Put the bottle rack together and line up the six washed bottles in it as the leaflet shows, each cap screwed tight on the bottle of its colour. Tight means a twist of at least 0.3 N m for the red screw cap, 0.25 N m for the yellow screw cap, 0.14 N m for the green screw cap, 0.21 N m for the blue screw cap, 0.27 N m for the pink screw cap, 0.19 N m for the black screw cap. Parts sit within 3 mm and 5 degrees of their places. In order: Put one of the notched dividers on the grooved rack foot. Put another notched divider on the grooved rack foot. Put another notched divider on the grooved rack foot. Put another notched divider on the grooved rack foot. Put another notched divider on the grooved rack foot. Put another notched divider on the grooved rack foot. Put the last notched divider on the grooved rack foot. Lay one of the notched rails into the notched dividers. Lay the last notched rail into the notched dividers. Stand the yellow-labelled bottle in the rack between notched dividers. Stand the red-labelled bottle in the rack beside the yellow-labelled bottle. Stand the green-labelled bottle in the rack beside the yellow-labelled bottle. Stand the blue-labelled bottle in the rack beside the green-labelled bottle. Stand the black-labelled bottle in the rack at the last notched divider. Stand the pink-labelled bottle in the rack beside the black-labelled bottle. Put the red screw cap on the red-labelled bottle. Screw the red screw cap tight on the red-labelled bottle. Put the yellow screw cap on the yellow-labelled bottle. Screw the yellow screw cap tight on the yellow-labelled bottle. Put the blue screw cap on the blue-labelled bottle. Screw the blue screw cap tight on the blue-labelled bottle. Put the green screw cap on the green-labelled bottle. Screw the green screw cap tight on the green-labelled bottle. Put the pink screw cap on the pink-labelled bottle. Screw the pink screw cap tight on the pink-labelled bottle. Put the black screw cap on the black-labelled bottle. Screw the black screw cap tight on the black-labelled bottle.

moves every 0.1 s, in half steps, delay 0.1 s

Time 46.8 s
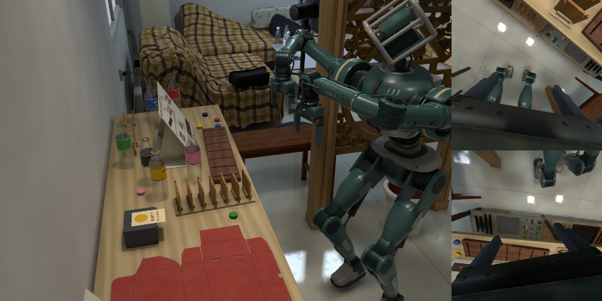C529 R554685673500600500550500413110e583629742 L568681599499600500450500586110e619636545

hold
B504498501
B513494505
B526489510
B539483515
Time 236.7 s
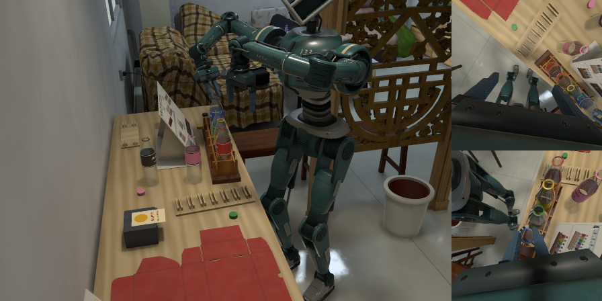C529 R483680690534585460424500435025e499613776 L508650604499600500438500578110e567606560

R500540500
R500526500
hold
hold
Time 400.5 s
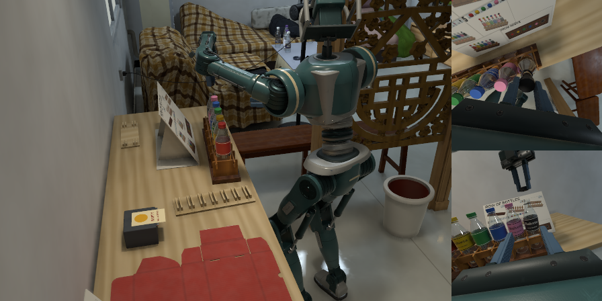C529 R519696725400497495495501600054e644686749 L475673728500600500541500591030e477624653

R448492522500482500500e468580443
R448498516499484496500e455592428
R447496509500484497500e443562444
R443494508502484496500e432526471
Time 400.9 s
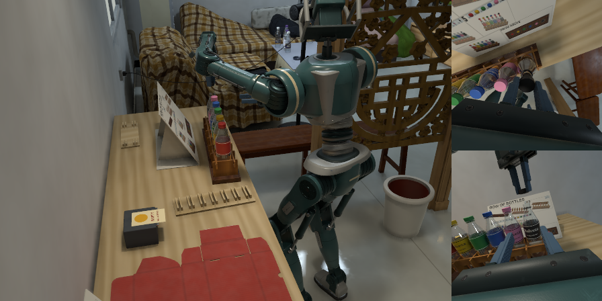C529 R506694730402498480480500598054e635702737 L475673728500600500541500591030e477624653

R430490502502480499500e415504484
R416488502500476497500e396490490
R423488501500480497500e406482492
R445492501502490499500e435484496
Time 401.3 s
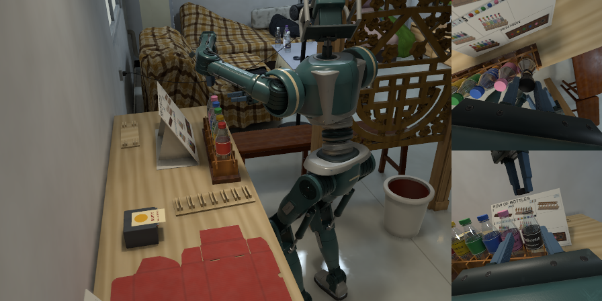C529 R492691730406500467467500594054e615701734 L475673728500600500541500591030e477624653

R473496500
R490498501
hold
hold
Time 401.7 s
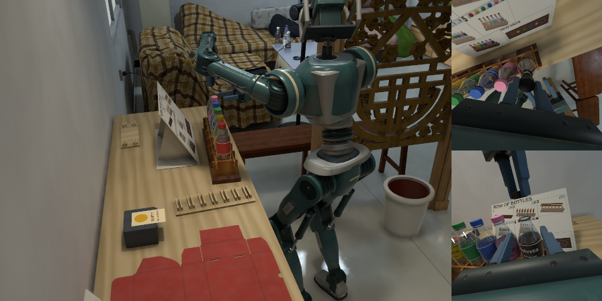C529 R487691730407500464464500593054e611699734 L475673728500600500541500591030e477624653

hold
hold
hold
R501500502 L500500503
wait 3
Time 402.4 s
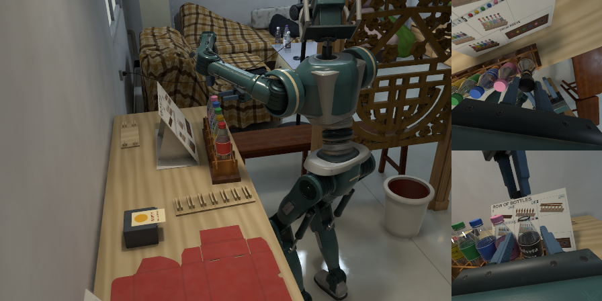C529 R487691731406500465465500594054e611699734 L475673728500600500541500591030e477624654

R485504492
R469506482
R455504476
R452502478
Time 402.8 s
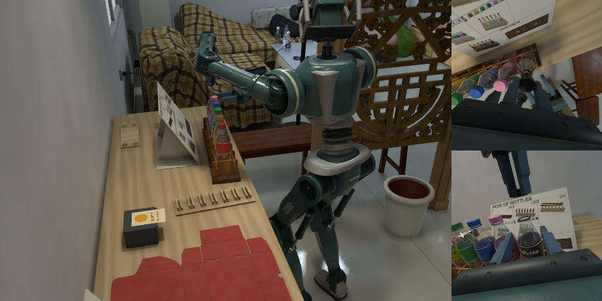C529 R481692728407500464464500593054e606699732 L475673728500600500541500591030e477624654

R454502481
R464500486
R479500492
hold
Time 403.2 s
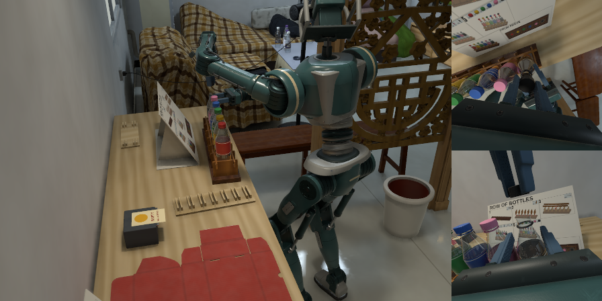C529 R474691725407500464464499593054e598697729 L475673728500600500541500591030e477624654

hold
R501500502499500498495
hold
R500500500500500500495
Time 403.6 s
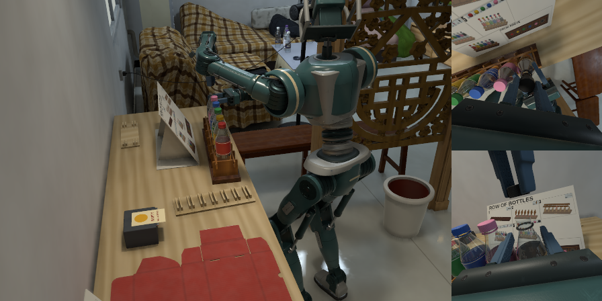C529 R474692725407500464464500593049e598697729 L475673728500600500541500591030e477624654

hold
R500500500500500500495
hold
hold
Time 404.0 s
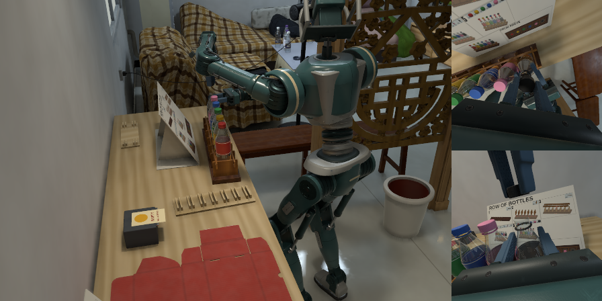C529 R474692725407500464464500593043e598697729 L475673728500600500541500591030e477624654

R500500500500500500495
R500500500500500500495
R500500500500500500504
hold
L502502499
L505518496
L505534493
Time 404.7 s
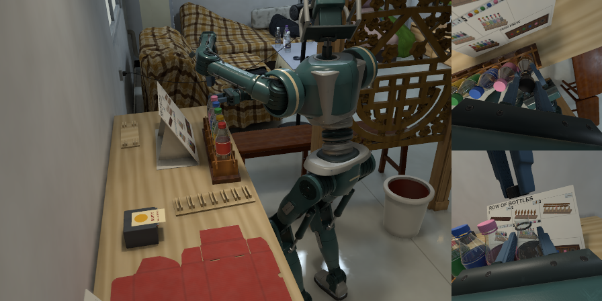C529 R474692725407500464464500593042e598697729 L476674728500600500541500591030e477625653

L505540493
L503538497501500502500
L502532499
L500524500500508500500
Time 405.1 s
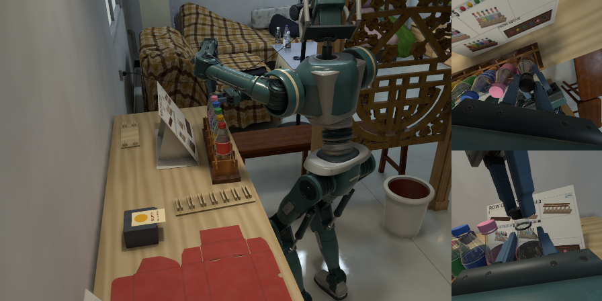C529 R474692725407500465465500593041e598697729 L476681727499600501541499591030e475628652

L500520500497546500500e500508503
L499520498497586500500e500506503
L497514500498606501500
R500502500500500500504 L500506500500610500500
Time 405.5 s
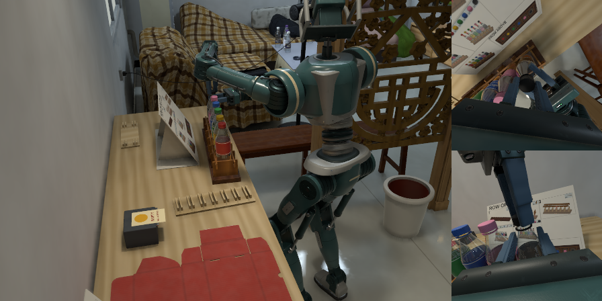C529 R474691725407500465465500593041e598697729 L477683727499600501580500560030e475629652

L500506500500610500500
L498506501498610501500e500504503
L498506501498610501500
L498506501498612501500
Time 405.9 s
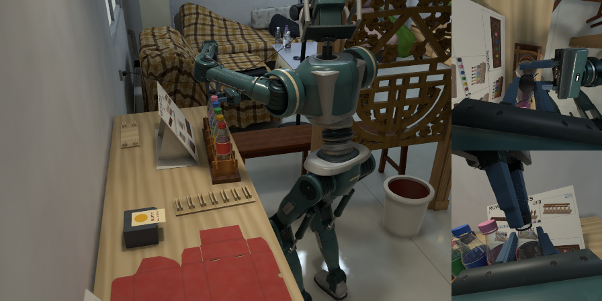C529 R474691725406500465465500594040e599697729 L477683727499600501597501475030e475631652

R497502500 L499506498498612501500
L500506500498612501500e500504500
L500504500498610501500
L500504500498610501500
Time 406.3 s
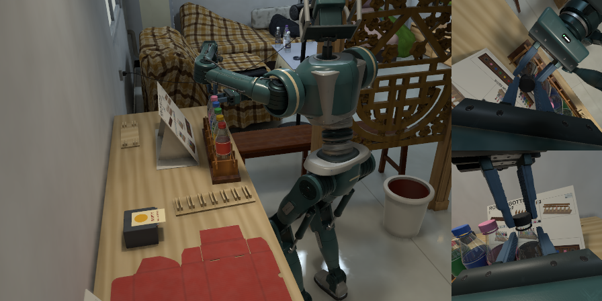C529 R474691725407500465465500593040e599697729 L476683727500600501549501413030e474632652

L500504500498612501500e500504503
L500504500498612501500
L500504500498612501500
L500504500498610501500e501502502
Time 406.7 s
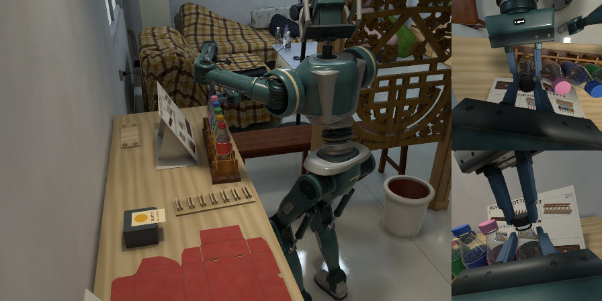C529 R474691725407500464464500593040e599697728 L476683727500600501481501402030e474634652

L500504500500610503500
L500504500500612503500
L500504500498612501500e500504500
L500504500498604501500
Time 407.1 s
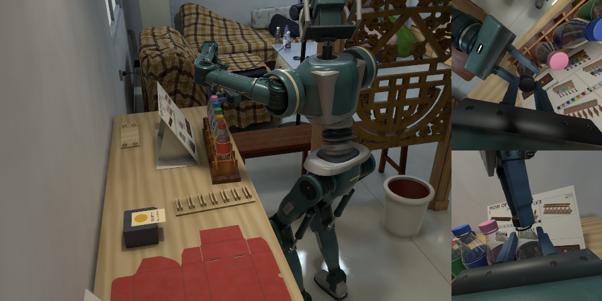C529 R474691725407500464464500593040e599697729 L476683727500600501417500445030e474634652

L500502500498566501500
L500502500498526501500
hold
hold
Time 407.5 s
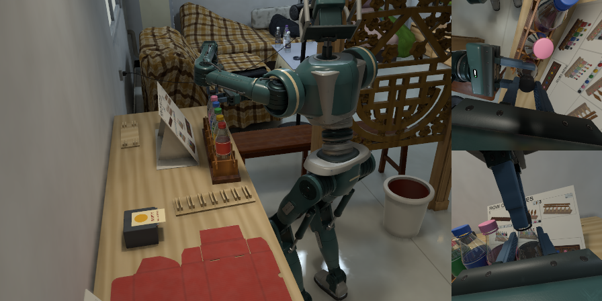C529 R474691725407500464464500593040e599697729 L476683727500600501404500472030e474635652

L499502498498500501510
L499502498498500501509
hold
hold
